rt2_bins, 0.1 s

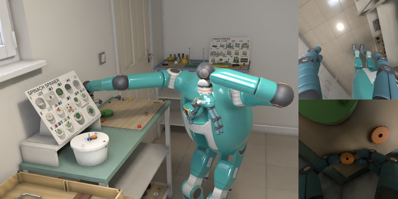R 422 -639 8, 0 -2 -100, 16 99 -2, 35, tips 0 -27 129, 12 26 130, -12 25 130. L 390 260 234, 0 0 -100, 0 -100 0, 126, tips 0 75 145, 12 -74 147, -12 -74 147. Base. Camera 1329 1003 775, -62 -72 -33, -75 66 -5

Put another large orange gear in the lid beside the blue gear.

0 128 128 128 128 128 128 186 128 130 128 128 126 128 128 127 128 128 128 128 128 128 128 0 128 128 128 128 128 128 128 128 128 128 128 128
